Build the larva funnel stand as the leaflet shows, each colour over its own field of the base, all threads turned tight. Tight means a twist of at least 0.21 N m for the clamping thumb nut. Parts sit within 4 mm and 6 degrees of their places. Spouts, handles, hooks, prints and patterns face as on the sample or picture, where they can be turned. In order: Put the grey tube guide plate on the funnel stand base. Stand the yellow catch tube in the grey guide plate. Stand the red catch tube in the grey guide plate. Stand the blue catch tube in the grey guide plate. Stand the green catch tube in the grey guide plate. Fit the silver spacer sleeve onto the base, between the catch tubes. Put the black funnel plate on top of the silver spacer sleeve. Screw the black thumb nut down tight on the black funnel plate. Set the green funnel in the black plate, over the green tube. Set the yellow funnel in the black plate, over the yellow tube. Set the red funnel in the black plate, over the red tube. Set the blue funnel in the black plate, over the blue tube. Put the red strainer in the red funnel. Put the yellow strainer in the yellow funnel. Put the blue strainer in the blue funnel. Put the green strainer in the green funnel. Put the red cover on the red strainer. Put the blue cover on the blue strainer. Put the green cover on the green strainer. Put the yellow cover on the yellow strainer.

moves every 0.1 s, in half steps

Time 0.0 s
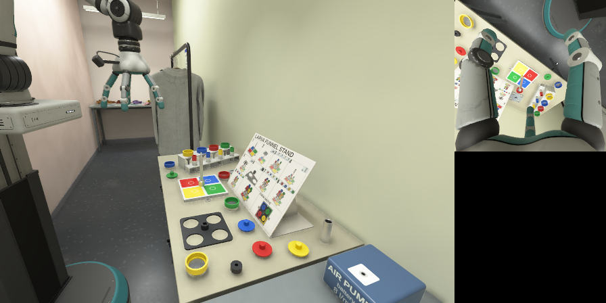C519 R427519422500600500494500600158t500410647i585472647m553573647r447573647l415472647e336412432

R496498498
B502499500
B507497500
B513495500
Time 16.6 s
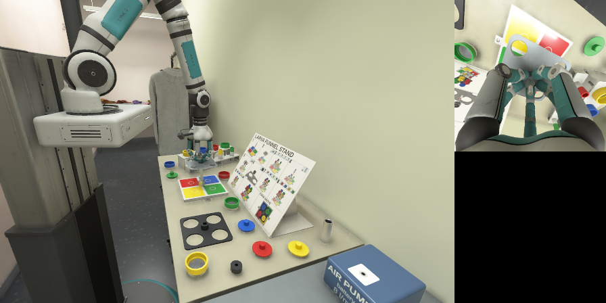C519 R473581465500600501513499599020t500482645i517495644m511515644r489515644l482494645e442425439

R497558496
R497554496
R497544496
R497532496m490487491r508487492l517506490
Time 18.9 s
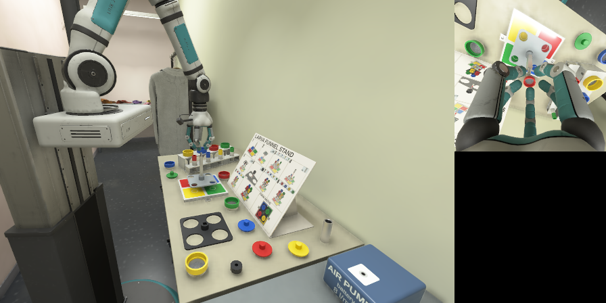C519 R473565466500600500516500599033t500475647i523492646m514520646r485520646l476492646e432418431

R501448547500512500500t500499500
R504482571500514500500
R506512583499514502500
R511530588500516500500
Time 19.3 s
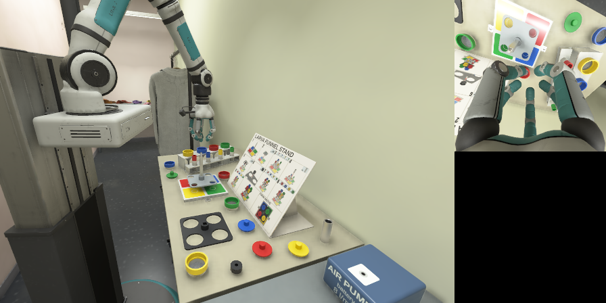C519 R474563483500600500526501597034t500474646i524492646m515520646r485520646l476492647e431419435

R515536589500516500500
R519536589502516501500
R523534589503518499500i501500500
R526532588503518499500
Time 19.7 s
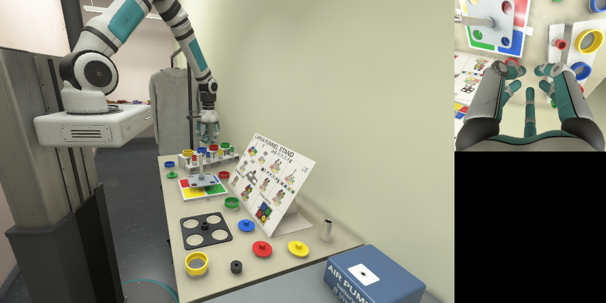C519 R479571503500600499539501592034t500474646i524492646m515521646r485520646l476492647e438429450

R528530589503516499500
R531528588501516498500
R531528586501516498500
R530530585502516501500
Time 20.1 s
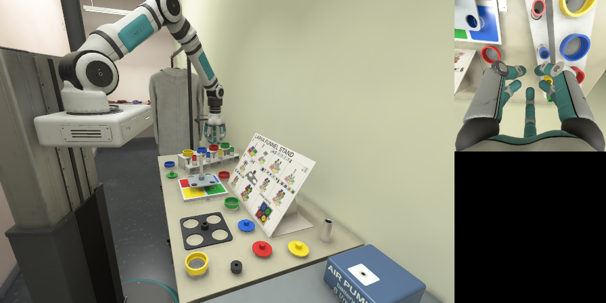C519 R486578523500600499550501587034t500474646i524492646m515521646r485520646l476492647e443442462

R529532578502512501500
R525532568503510499500
R517528548501508498500
R509524531501506498500
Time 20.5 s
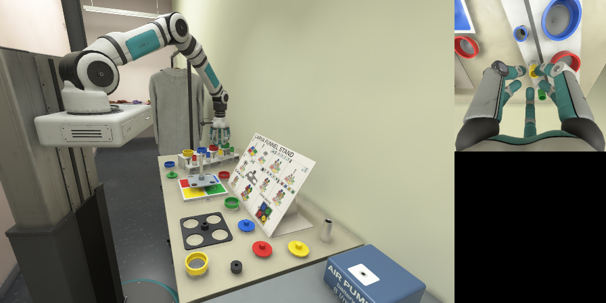C519 R491585537500600499556501583034t500474646i525492646m515521646r485520646l476492647e447456471

R504516515
R502508505
hold
R499500497
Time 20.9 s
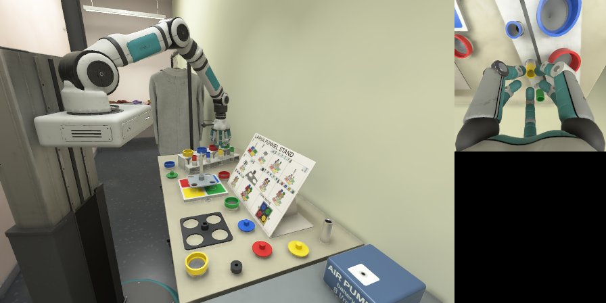C519 R492587538500600500557500582034t500474646i525492646m515521646r485520646l476492647e448459473

hold
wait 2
R496500498
R496506498
R498516499
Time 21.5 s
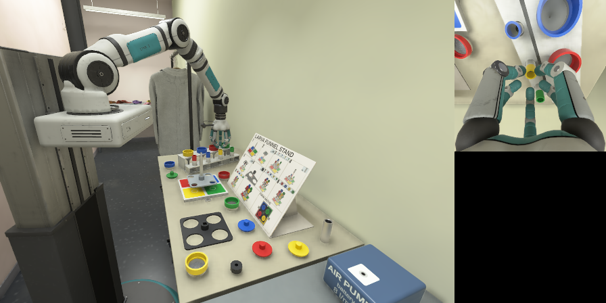C519 R492588538500600500557500582034t500474646i525492646m515521646r485520646l476492647e448460473

R498524499
R498528499
R498526499t500501500i499500500m499499500l501501500
R497518496t500502500i498500500r501499500
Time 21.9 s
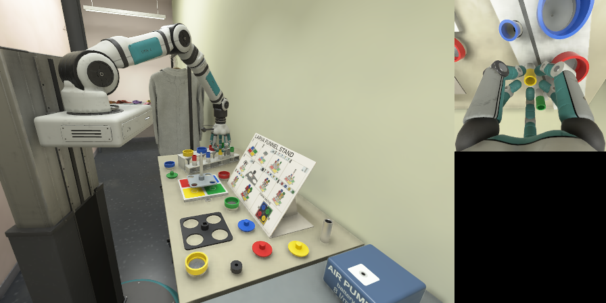C519 R492595539500600500557500582034t500475646i524492646m515520646r485520646l476492647e449464475

R499508497t500503499i495501498m497496498r503496499l505502498
Rt500501500i499500500m500499500r500500501l501500500
hold
R496498498t500503499i496501499m498497499r502497499l504501499
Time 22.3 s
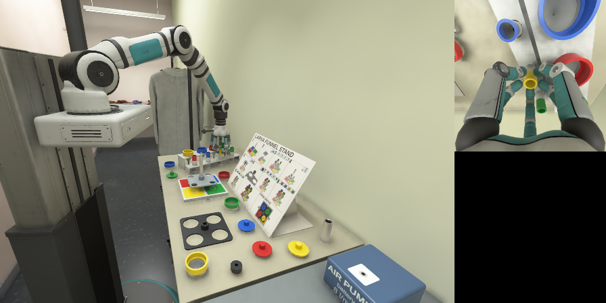C519 R492596539500600500557500582030t500477646i522493646m514519646r486519647l478493646e449465475

Rt500501500i500500501m500500501r501499500l500500501
Rt500503501i497501501m498498501r503496500l503501501
Rt500503501i497501501m498497501l503501501
Rt500504500i495502500m497496500r503496500l505502500
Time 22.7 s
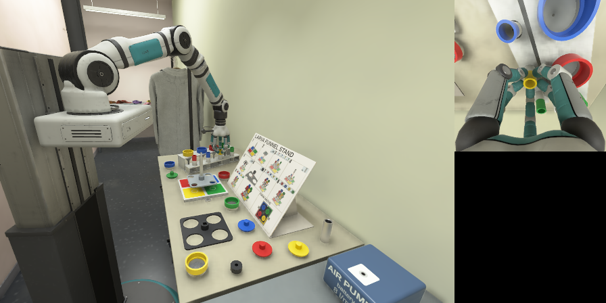C519 R492596539500600500557500582023t500480647i519494647m512516647r489516647l481494647e449465475

Rt500505500i495502500m497495500r503496500l506502500
Rt500501499i499501499m499499499r501499499l502501499
Rt500504498i493502496m496494496r504494496l507502496
Rt500508495i488504492m492489492r507489492l513504492
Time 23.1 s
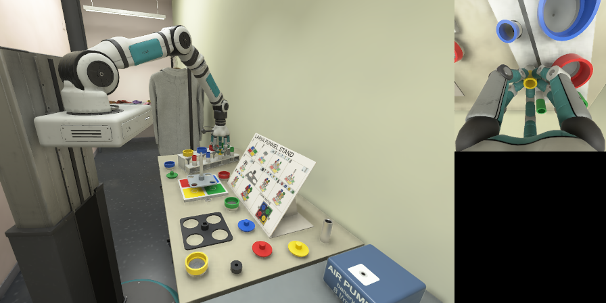C519 R492596539500600500557500582021t500481647i518494647m511515647r489515647l483494647e449465475

Rt500511494i484505491m490487491r509487491l516505490
Ri485505492
Ri486505492l515505491
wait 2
R499494497
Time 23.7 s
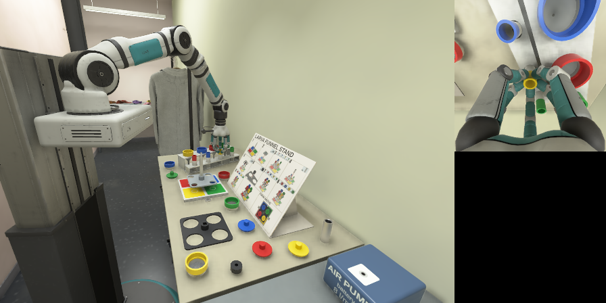C519 R492596539500600500557500582019t500482646i517494646m510514646r490514646l483495646e449465475

R499488497
R499474497
R497458496
R495438496
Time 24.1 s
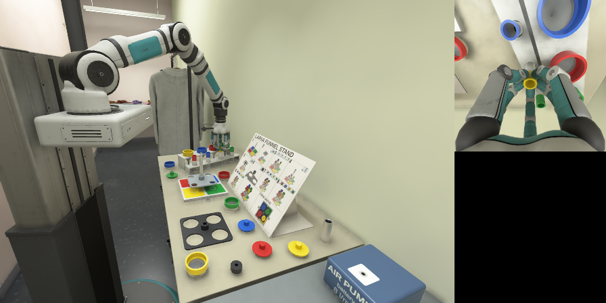C519 R492591539500600500557500582019t500482646i517494646m510514646r490514646l483495646e448462474

R494426490
R484422472
R476430453
R465444434
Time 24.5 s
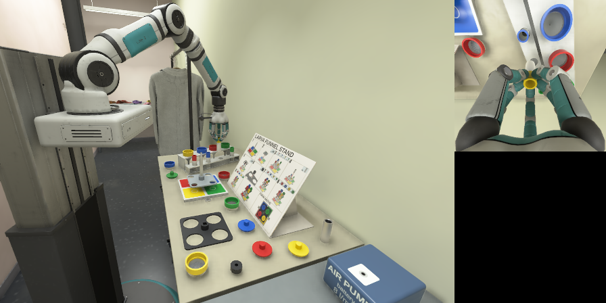C519 R490577535500600500557500582019t500482646i517494646m510514646r490514646l483495646e444448467

R456462421500498500500
R453476413
R452484410
R452488410
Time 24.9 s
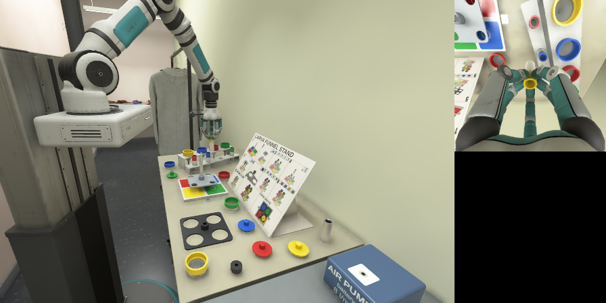C519 R479570515501600501556499583019t500482646i517494646m510514646r490514646l483495646e438433456

R451490408
R451494408499498502500
R453496408
R456496408
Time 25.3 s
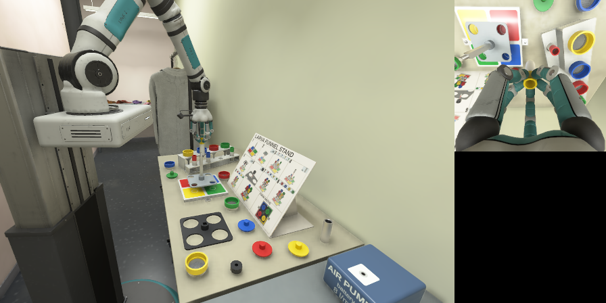C519 R469569495500600501555499583019t500482646i517494646m510514646r490514646l483495646e433424446

R457494406
R459494405
R467496404498498499500
R480496404
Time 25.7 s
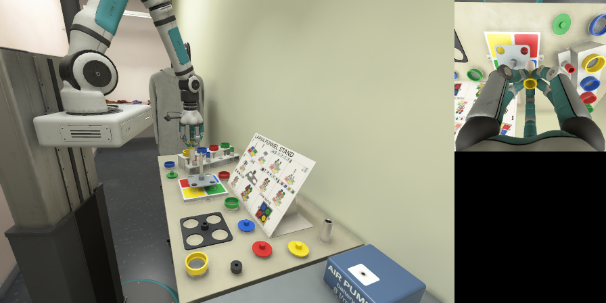C519 R461568474500600500555499584019t500482646i517494646m510514646r490514646l483495646e427417434

R493496405
R512508415
R528524429
R532544449499498502500
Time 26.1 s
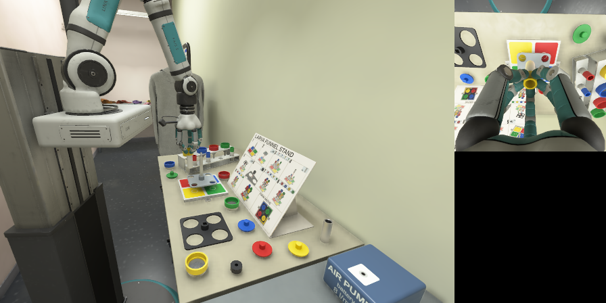C519 R463570456500600500555500584019t500482646i517494646m510514646r490514646l483495646e429416428

R526558468
R517554484
R506542492
R500524496
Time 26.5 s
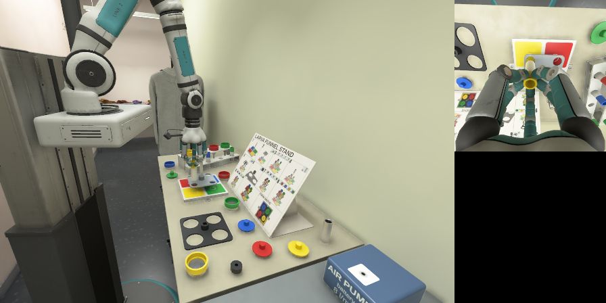C519 R467582452499600500554500584019t500482646i517495646m510514646r490514646l483495646e441422433

R499512497
hold
R499502497
R498500499501500498500
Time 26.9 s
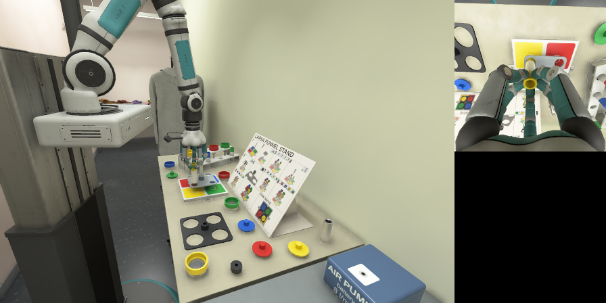C519 R467584452500600500554500584019t500482646i517494646m510514646r490514646l483495646e443423434

hold
Ri486504492r507488493
hold
hold
R499502497499500502500
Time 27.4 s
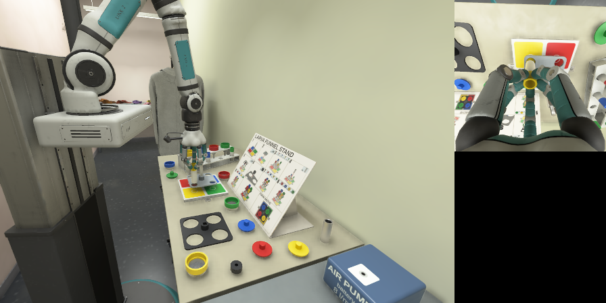C519 R467584452500600500554500584019t500482646i516494646m510514646r490514646l483495646e443423434

R500508500498500504500
R502510501498500504500
R500510500498500504500
R499510497
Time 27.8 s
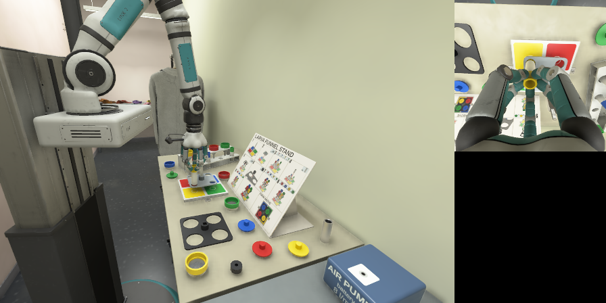C519 R467586452497600499554503584019t500482646i516494646m510514646r490514646l483495646e445425436

R499508497
R498508499
R498510499
R498510499
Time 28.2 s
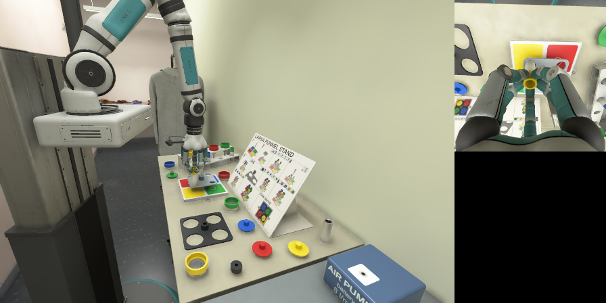C519 R467588452497600498554503584019t500482646i516494646m510514646r490514646l483495646e447427437

R499510497
R497510496
R497510496
R498508499
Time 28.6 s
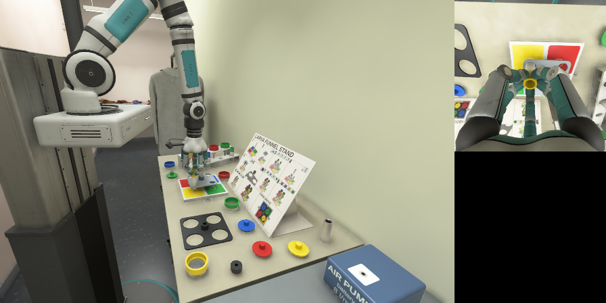C519 R467591452497600499554503584019t500482646i516494646m510514646r490514646l483495646e449429439

R498508499
R499510497
R499510497
R499508497
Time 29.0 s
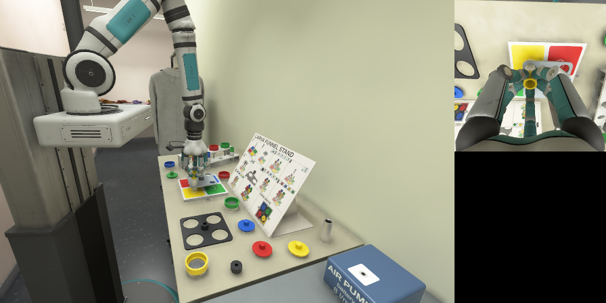C519 R467593452497600499554503584019t500482646i516494646m510514646r490514646l483495646e451431440

R496506498
hold
hold
R499498497
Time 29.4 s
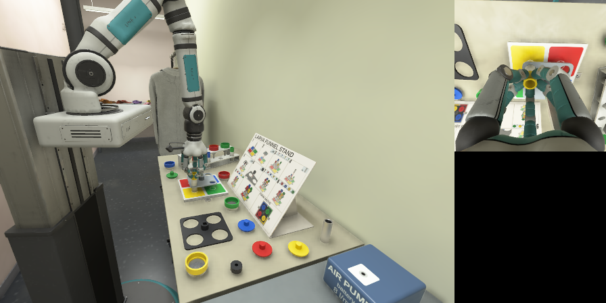C519 R467594452497600499554503584019t500482646i516494646m510514646r490514646l483495646e452432441

Rt500509496i488503494m492490494r507490494l514504493
Rt500504498i495501497m497496497r503496497l506502497
Rt500499500i501500500m501500500r499500500l500500499
R498496499l499500500
Rt500499500m500501500r499500500
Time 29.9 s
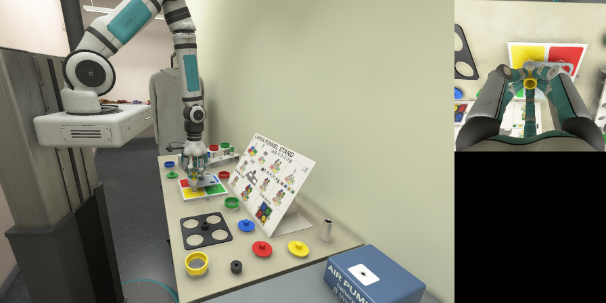C519 R467594452497600499554503584022t500481647i518494646m511515647r489515646l482494647e452432440

R499496497i501500500m500501500r500501500l499500500
R499494497t500498500i502499500m501502500r499502500l498499500
R497480496t500495500i505498500m503504500r497504500l495498500
R496464498t500499500i501500500m501501500r499501500l499500500
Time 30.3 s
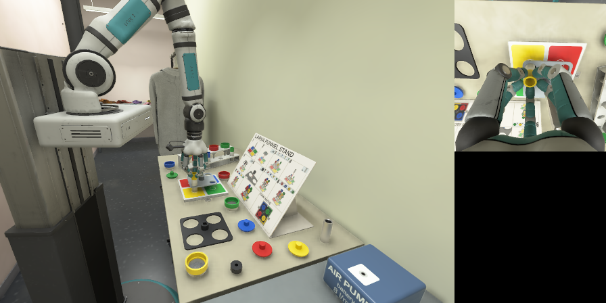C519 R467592452497600499554503584026t500478647i520493646m512517647r488517646l479493647e450430439

R498442499t500497500i503499500m502503500r498503500l497499500
R497424501i503499500m502502500l497499500
R498412508t500497500
R498408517501502498500
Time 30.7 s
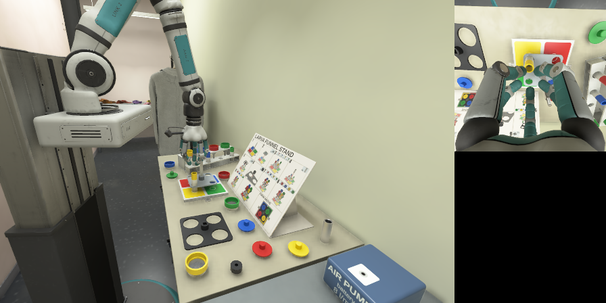C519 R467577453497600499554502584033t500475647i523492646m514520647r486520646l476492647e437420431

R500420538m501501500r499501500
R498438559
R500466578
R501492589500502500500
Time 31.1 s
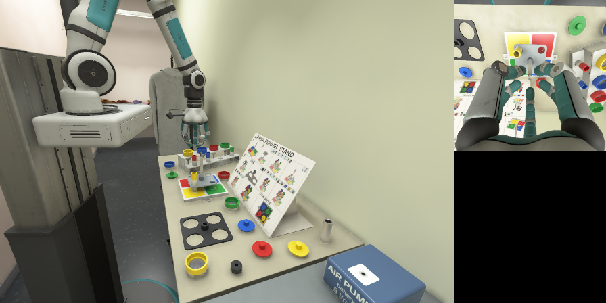C519 R467563466499600499555502584035t500474647i524492646m515520647r485520646l475492647e427415428

R497514594
R492526594503500499500
R489532592503500499500
R483534590503502499500
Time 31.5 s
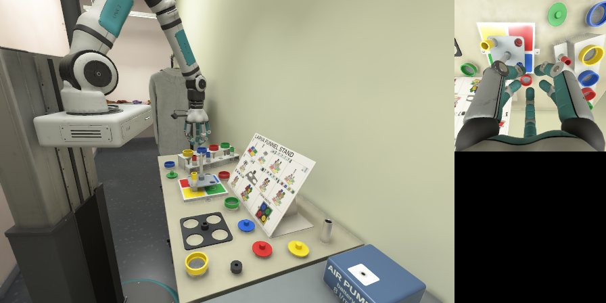C519 R466568487499600499555502583035t500474647i524492646m515521647r485521646l475492647e431421442

R478538587
R472542584503502499500
R474546572
R477550558503500499500
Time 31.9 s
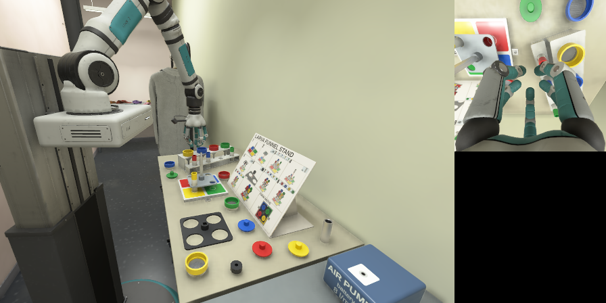C519 R461578506500600499557501582035t500474647i524492646m515521647r485521646l475492647e432430456

R483548539
R490540520
R496526509
R497512501
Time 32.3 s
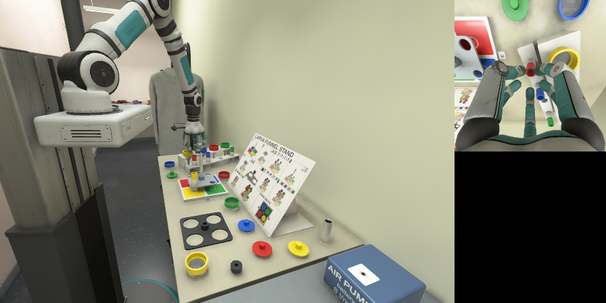C519 R459587512500600500557500583035t500474647i524492646m515521647r485521646l475492647e433437464

R499504497
R499502497
hold
hold
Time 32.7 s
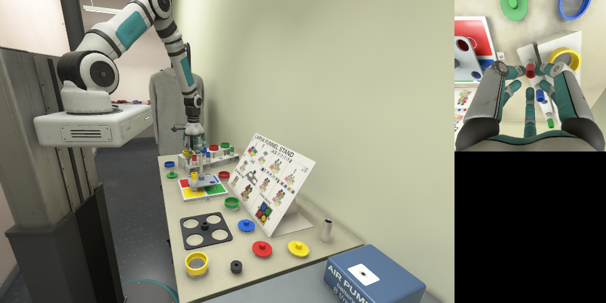C519 R458588512500600500557500582035t500474647i524492646m515521647r485521646l475492647e434438464

R499500497
R497506496
R497516496
R496526498
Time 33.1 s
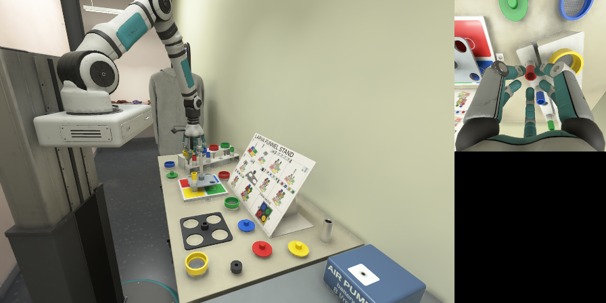C519 R458591512500600500557500582035t500474647i524492646m515521647r485521646l475492647e434439465

R496530498
R498528499t500502500i499501500m499499500r501499500l502501500
R499520497t500501500i499500500
R497510496t500504499i495502498m496495498r503496498l506502498
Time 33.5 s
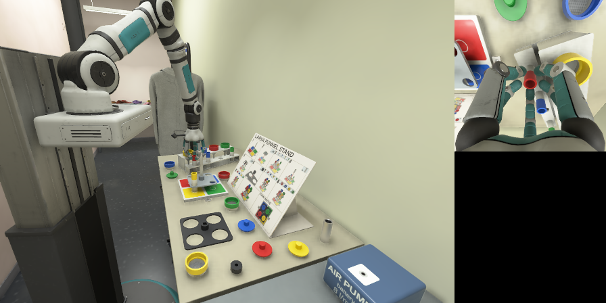C519 R458596512500600500557500583033t500476647i523492646m514520647r486520646l477493647e436443469

Rt500501500i499500500m499499500r501499500l502500500
Ri499500500m499499500l502500499
Rt500504498i495502498m497496498r503496498l506502497
Rt500501500i500500501m500500501r500500501l501500500
Rt500503501i498501501m498498501r502498501l502501501
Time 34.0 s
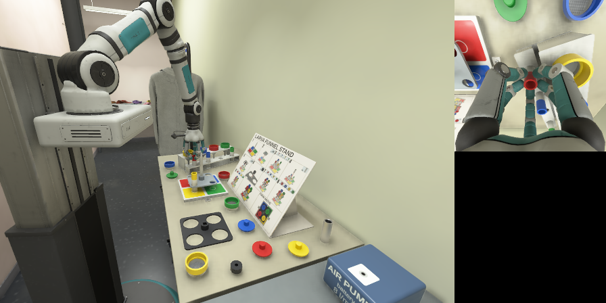C519 R458597512500600500557500582025t500479645i519494645m512516646r488517645l482494645e436444469

Rt500502501i498501501m501502501r501498501l497499501
Rt500504500i496501500r503496500
Rt500505500i495502500r503496500
Rt500505500i495501500r500499500
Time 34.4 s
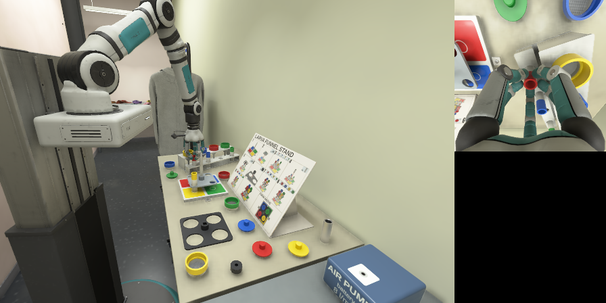C519 R458597512500600500557500583024t500482647i518494647m513518647r489516647l480493646e436444469

Rt500502499i496501498m497496498r503495497l504501499
Rt500505496i491503494m493491495r508490493l509503496
Rt500507495i488503492m492489494r510487491l512504494
Rt500506496i491503494m495494496r508490493l507503496
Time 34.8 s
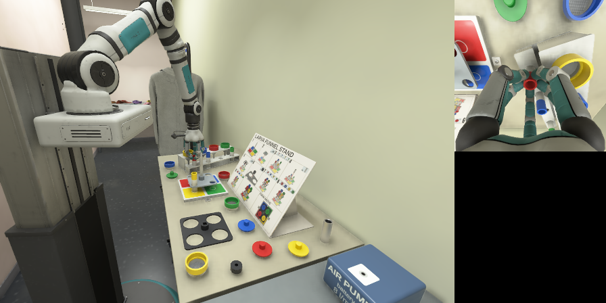C519 R458597512500600500557500583019t500483646i516495646m511515645r489515646l483494645e436444469

Rm496495497l506503497
hold
R499498497i491503495r508491494
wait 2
R499494497
R499488497
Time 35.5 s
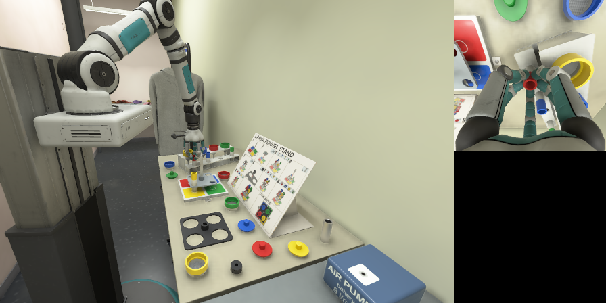C519 R458597512500600500557500583020t500483646i516495646m511515645r489515646l483494645e436443469

R499476497
R499460497
R498440495
R498428486
